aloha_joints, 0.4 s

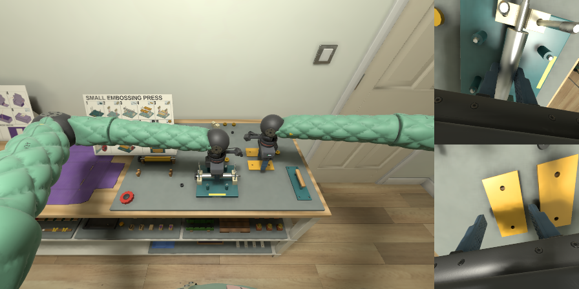R joints 82 52 -102 119 -104 76 -20, 643 -209 58, 0 0 -100, 100 -1 0, 70. L joints 76 32 -97 122 71 -84 2, 561 -1 58, 0 0 -100, -100 0 0, 26. Torso joints 704. Base. Camera 146 -2 665, 71 0 -71, 0 -100 0
[1.326, 0.558, -1.695, 2.135, 1.247, -1.470, 0.040, 0.24, 1.436, 0.910, -1.782, 2.080, -1.812, 1.330, -0.351, 0.63, 0.704, 0.000, 0.000, 0.000]

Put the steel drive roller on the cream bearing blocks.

[1.325, 0.557, -1.696, 2.133, 1.246, -1.471, 0.040, 0.11, 1.427, 0.905, -1.787, 2.069, -1.822, 1.325, -0.357, 0.63, 0.704, 0.000, 0.000, 0.000]
